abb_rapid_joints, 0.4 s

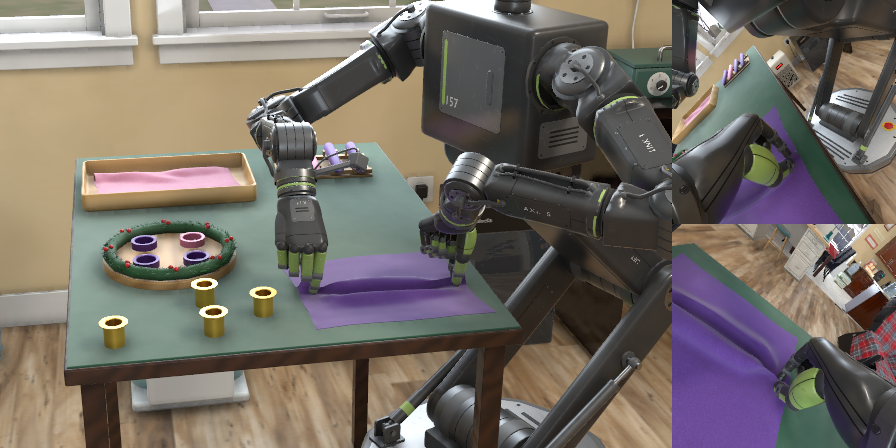R joints 60 15 -68 93 60 -66 1, 456 83 13, 0 -1 -100, 37 93 -1, 0, tips 16 37 123, 17 51 123, 7 45 62, -10 42 56, -22 42 51. L joints 42 67 -59 134 97 -69 -56, 244 164 13, 1 0 -100, 39 92 0, 0, tips 16 -36 123, 17 -51 123, 7 -45 63, -10 -43 56, -22 -42 51. Torso joints 306. Base. Camera 1216 1365 720, -49 -79 -38, -85 53 1
T_ROB_R: MoveAbsJ [59.7,14.7,-68.4,93.3,59.5,-66.5,1.4], vmax, fine, tool0;
T_ROB_R: g_MoveTo 0.0;
T_ROB_R: Set_thumb [16.0,36.8,122.8];
T_ROB_R: Set_index [17.4,51.3,122.7];
T_ROB_R: Set_middle [6.8,44.7,62.5];
T_ROB_R: Set_ring [-9.7,42.5,55.9];
T_ROB_R: Set_little [-22.0,41.5,50.8];
T_ROB_L: MoveAbsJ [42.0,66.7,-58.7,134.2,97.4,-69.1,-55.8], vmax, fine, tool0;
T_ROB_L: g_MoveTo 0.0;
T_ROB_L: Set_thumb [16.0,-36.5,122.7];
T_ROB_L: Set_index [17.4,-50.7,122.8];
T_ROB_L: Set_middle [6.7,-45.2,62.7];
T_ROB_L: Set_ring [-10.0,-43.2,55.8];
T_ROB_L: Set_little [-21.9,-42.2,50.8];
Set_torso [306.4];
Set_base [0.0,0.0,0.0];

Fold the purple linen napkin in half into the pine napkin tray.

T_ROB_R: MoveAbsJ [60.3,14.9,-68.0,94.0,60.0,-67.3,1.9], vmax, fine, tool0;
T_ROB_R: Set_thumb [16.8,45.5,120.0];
T_ROB_R: Set_index [18.1,46.5,120.9];
T_ROB_R: Set_middle [6.8,44.8,62.5];
T_ROB_R: Set_ring [-9.9,42.3,56.1];
T_ROB_R: Set_little [-21.6,41.6,50.7];
T_ROB_L: MoveAbsJ [42.6,67.0,-58.0,134.8,98.5,-69.6,-55.3], vmax, fine, tool0;
T_ROB_L: Set_thumb [16.0,-45.8,120.1];
T_ROB_L: Set_index [18.4,-44.6,120.4];
T_ROB_L: Set_middle [6.6,-45.3,62.7];
T_ROB_L: Set_ring [-10.2,-43.5,55.6];
T_ROB_L: Set_little [-21.5,-42.2,50.8];
